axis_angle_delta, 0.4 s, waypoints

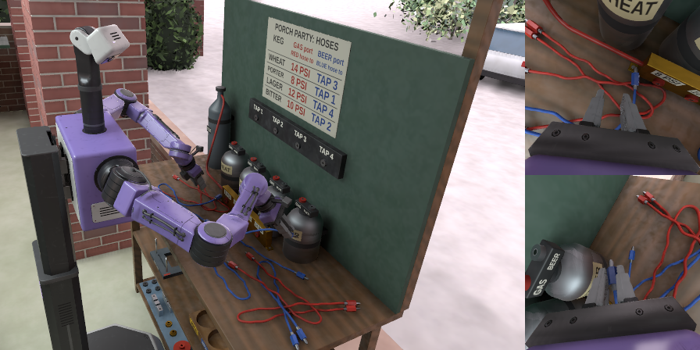R 575 -322 161, 56 -27 -79, -71 -65 -28, 18. L 490 222 84, 47 14 -87, 27 -96 -1, 31. Base. Camera -166 -1292 984, 48 75 -45, 86 -50 8

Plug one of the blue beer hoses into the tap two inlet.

right position: 1.1 13.2 6.4; rotation: 0.70 -0.32 0.63 20.1; gripper: 0.0
left position: 1.9 -5.5 -1.1; rotation: 0.06 -0.45 0.89 5.6
base: 0.0 0.0 0.0
